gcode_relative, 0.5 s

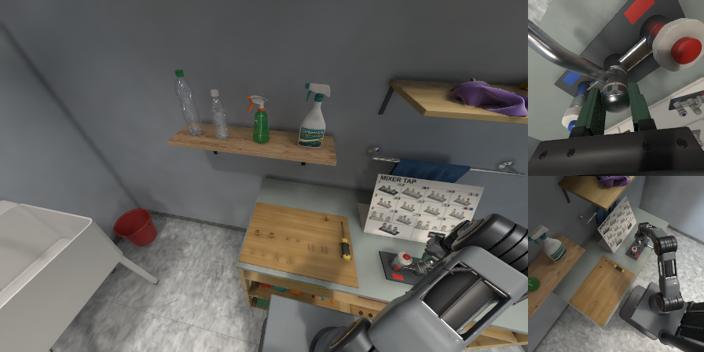R 431 -385 115, 0 0 -100, 52 85 0, 32. Base. Camera 21 184 808, 72 16 -68, 21 -98 0

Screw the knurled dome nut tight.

G91 G1 X0.0 Y0.1 Z0.0 A-0.3 B0.0 C-0.7 S47.2
